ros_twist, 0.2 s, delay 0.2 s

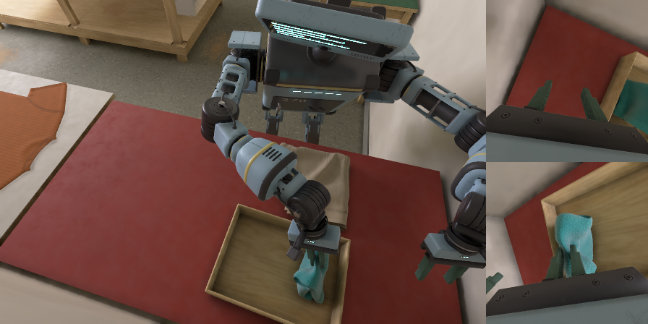R 698 3 152, 40 29 -87, -20 -90 -39, 13. L 708 276 173, 42 0 -91, -1 -100 0, 57. Base. Camera 838 -174 833, -52 -5 -85, -10 100 0

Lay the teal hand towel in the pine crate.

right_twist: {linear: {x: -0.012, y: -0.061, z: -0.063}, angular: {x: -0.14, y: 0.07, z: 0.04}}
right_gripper: {position: 0.007}
left_twist: {linear: {x: 0.000, y: 0.000, z: 0.000}, angular: {x: 0.00, y: 0.00, z: 0.00}}
left_gripper: {position: 0.057}
cmd_vel: {linear: {x: 0.000, y: 0.000}, angular: {z: 0.00}}
